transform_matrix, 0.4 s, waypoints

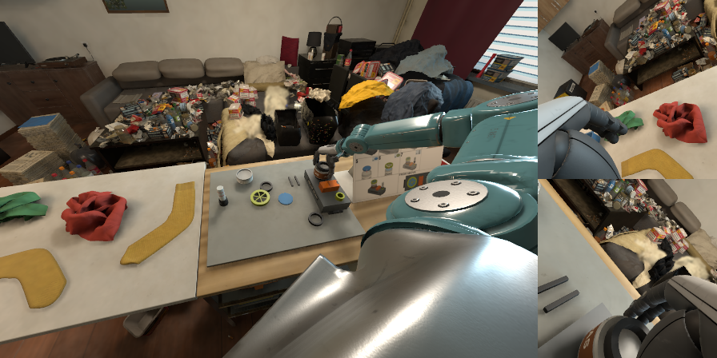R 374 -595 102, -1 0 -100, 95 -30 -1, 79, tips 15 0 124, 21 94 125, 4 94 126. L 450 250 526, 0 0 -100, -100 0 0, 96, tips 15 12 123, 21 -106 124, 4 -106 125. Head -42 45. Camera 105 -54 594, 53 -47 -70, -67 -75 0
right matrix: 0.303 0.953 -0.011 0.374 0.953 -0.303 0.001 -0.595 -0.003 -0.011 -1.000 0.102; gripper: 0.079; thumb: 0.015 0.000 0.124; index: 0.021 0.094 0.125; middle: 0.004 0.094 0.126
left matrix: 0.000 -1.000 -0.003 0.450 -1.000 0.000 0.000 0.250 0.000 0.003 -1.000 0.526; gripper: 0.096; thumb: 0.015 0.012 0.123; index: 0.021 -0.106 0.124; middle: 0.004 -0.106 0.125
head: -0.728 0.777

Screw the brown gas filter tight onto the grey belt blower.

right matrix: -0.049 0.999 -0.010 0.373 0.999 0.049 -0.005 -0.596 -0.004 -0.011 -1.000 0.102; gripper: 0.080; thumb: 0.015 -0.001 0.124
left matrix: 0.001 -1.000 -0.003 0.449 -1.000 -0.001 0.000 0.249 0.000 0.003 -1.000 0.526
head: -0.727 0.777
